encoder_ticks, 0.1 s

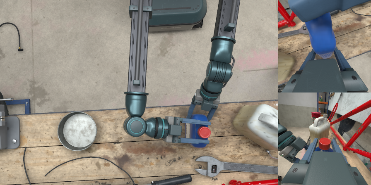R joints 6 219 235 78 -88 -90, 937 -34 219, 15 97 -20, 99 -15 0, 48. L joints -13 143 171 2 -48 -3, 901 -33 92, 65 -18 -74, -26 -96 0, 58. Torso joints 640. Camera 864 -246 1135, -8 0 -100, 6 100 0
2120,219,235,2937,1052,1029,48,1899,143,171,2069,1506,2013,58,640

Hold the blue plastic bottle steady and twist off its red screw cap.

2120,219,235,2937,1053,1027,56,1900,142,170,2076,1508,2008,48,640
